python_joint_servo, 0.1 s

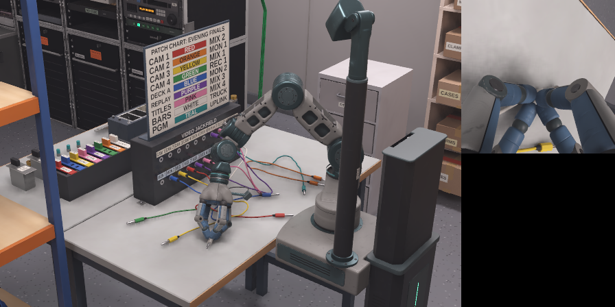R joints 63 -98 37 105 -40 25 -15, 353 245 875, -25 53 -81, 39 82 42, 6, tips 0 -15 155, 9 0 152, 0 9 153, -15 0 155. Torso joints 578. Base. Camera -863 1605 2016, 58 -69 -43, -77 -64 0
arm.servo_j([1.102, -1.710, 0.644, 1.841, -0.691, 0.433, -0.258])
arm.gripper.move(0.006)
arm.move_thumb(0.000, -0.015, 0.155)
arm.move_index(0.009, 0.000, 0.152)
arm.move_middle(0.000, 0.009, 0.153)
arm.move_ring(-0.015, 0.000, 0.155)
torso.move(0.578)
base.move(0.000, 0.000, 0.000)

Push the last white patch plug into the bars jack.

arm.servo_j([1.101, -1.709, 0.645, 1.841, -0.691, 0.433, -0.258])
arm.gripper.move(0.000)
arm.move_thumb(0.000, -0.009, 0.152)
arm.move_index(0.002, 0.000, 0.149)
arm.move_middle(0.000, 0.003, 0.149)
arm.move_ring(-0.004, 0.000, 0.149)
